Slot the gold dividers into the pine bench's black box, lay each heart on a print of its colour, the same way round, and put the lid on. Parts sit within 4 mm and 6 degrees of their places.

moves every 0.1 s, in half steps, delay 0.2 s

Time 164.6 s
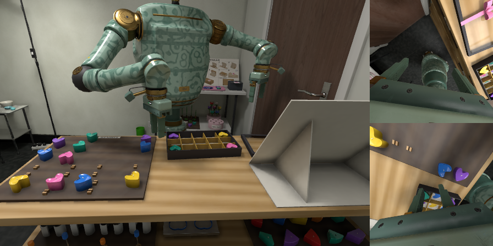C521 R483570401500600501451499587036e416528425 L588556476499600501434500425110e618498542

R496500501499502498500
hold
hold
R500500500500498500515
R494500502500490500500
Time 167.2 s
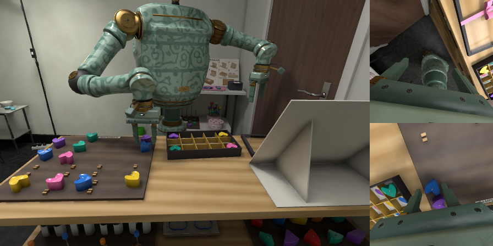C521 R466582405500600501400500501051e402533437 L588556476499600501434500425110e618498542

R501500502
R499500503500500500485
hold
R500498500
hold
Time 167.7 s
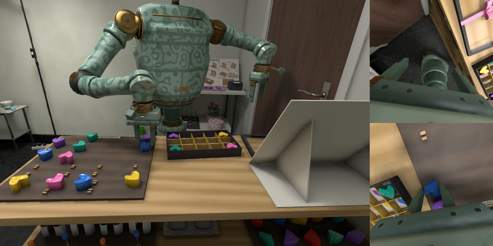C521 R466582405500600501400500501038e402533438 L588556476499600501434500425110e618498542

hold
hold
R500484500
R500466500500502500500
R504450500500508500500e500482478
R515442500500518500500e508478471
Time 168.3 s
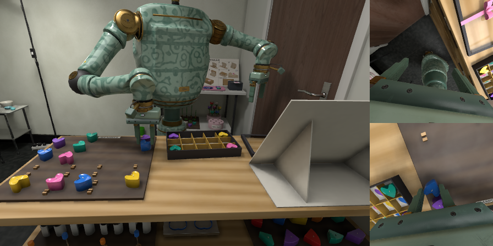C521 R466580405500600500400500502038e402533437 L588556476499600501434500425110e618498542

R535456501500538500500e526484468
R556478499500562500500e546494469
R574494500502582499500e565502467
R582498499502592499500e574504470
R586498500500596500500e578502473
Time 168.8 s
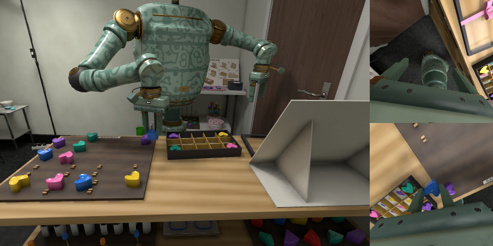C521 R475570405500600500407500537038e407529430 L588556476499600501434500425110e618498542

R588498499500598500500e581500476
R586498500500598500500e579498481
R586498500500600500500e581496487
R584498500500598500500
R587500502499600498500
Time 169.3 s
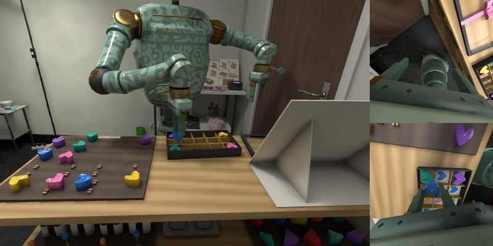C521 R498570404500600500470500595038e428529423 L588556476499600501434500425110e618498542

R586502500499600498500
R586504500501598497500e584494509
R582508499501592497500
R572514501499580498500
R552512501499560498500
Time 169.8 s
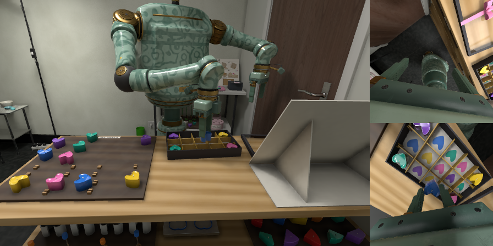C521 R524571404500600501563500577038e454525423 L588556476499600501434500425110e618498542

R532508500499540498500
R513504501499520498500
hold
hold
hold
